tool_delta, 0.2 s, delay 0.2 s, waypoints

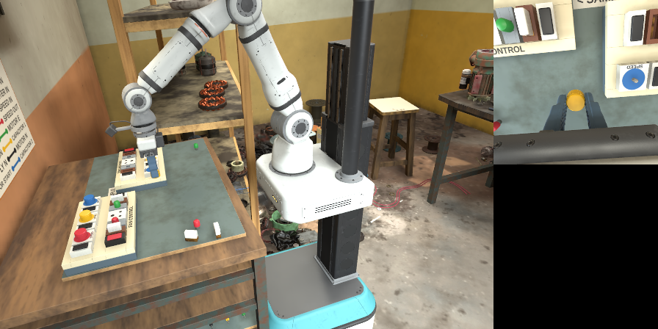R -310 463 861, 1 100 0, -27 0 96, 26. Base. Camera 566, -3 47 88, 100 7 0

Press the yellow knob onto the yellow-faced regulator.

R508617500500500500491 B501500500
